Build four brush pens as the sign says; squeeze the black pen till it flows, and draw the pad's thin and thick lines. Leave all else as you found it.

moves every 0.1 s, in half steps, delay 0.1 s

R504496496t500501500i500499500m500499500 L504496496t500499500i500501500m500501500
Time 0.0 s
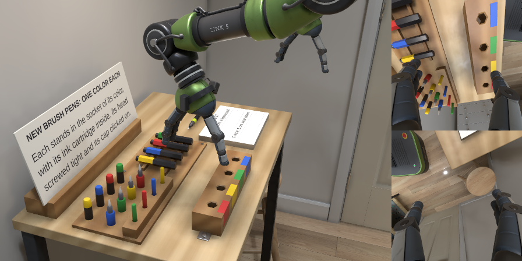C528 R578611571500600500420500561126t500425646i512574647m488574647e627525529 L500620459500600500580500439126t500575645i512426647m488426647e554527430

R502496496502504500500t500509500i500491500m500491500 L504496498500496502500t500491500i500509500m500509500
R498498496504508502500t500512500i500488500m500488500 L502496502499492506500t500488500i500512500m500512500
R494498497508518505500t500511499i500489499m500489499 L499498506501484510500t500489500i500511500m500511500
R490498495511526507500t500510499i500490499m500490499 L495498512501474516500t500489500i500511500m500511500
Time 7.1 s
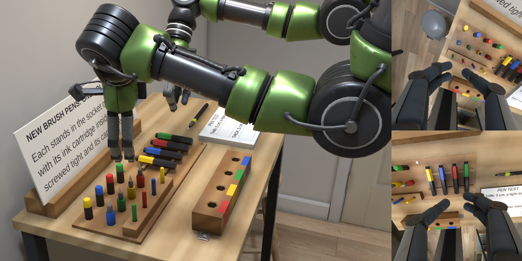C528 R489609494500600500532500595025t500478646i512520647m488520647e578556487 L469602425500600500498500600018t500518646i512483647m488483647e551559380

hold
hold
hold
R498514500t500502500i500499500m500499500
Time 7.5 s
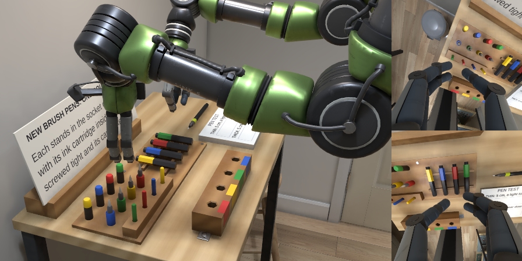C528 R489609494500600500532500595025t500478646i512520647m488520647e578556487 L469602425500600500498500600018t500518646i512483647m488483647e551559380

R492536501t500506498i500496499m500496499
R484568505t500502500i500498500m500498500
R477588506t500499500i500500501m500500501
R480582504i500501501m500501501
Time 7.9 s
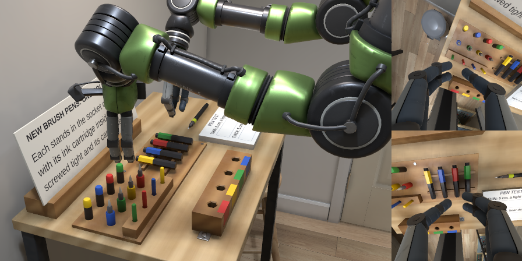C528 R486618495500600500532500595019t500482645i512518646m488518646e574555488 L469602425500600500498500600018t500518646i512483647m488483647e551559380

R488562503i500501500m500501500
R494532501
hold
hold
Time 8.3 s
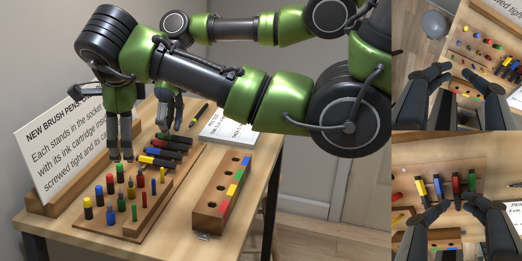C528 R484628495500600500532500595022t500480645i512519647m488519647e571553489 L469602425500600500498500600018t500518646i512483647m488483647e551559380

hold
hold
hold
hold
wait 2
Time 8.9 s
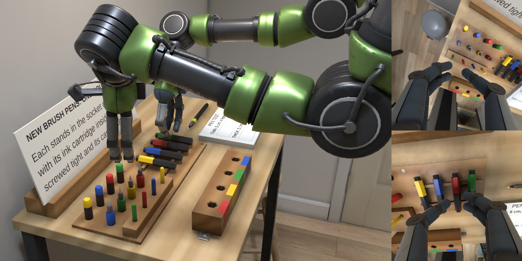C528 R484628495500600500532500595022t500480645i512519647m488519647e571553489 L469602425500600500498500600018t500518646i512483647m488483647e551559380

R502514500
R502530500
R502542500
R502544500
R502536500
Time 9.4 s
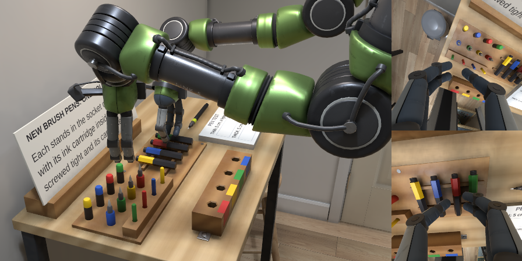C528 R484634496500600500533500595022t500480645i512519647m488519647e569552489 L469602425500600500498500600018t500518646i512483647m488483647e551559380

R500524500
R502512500
hold
hold
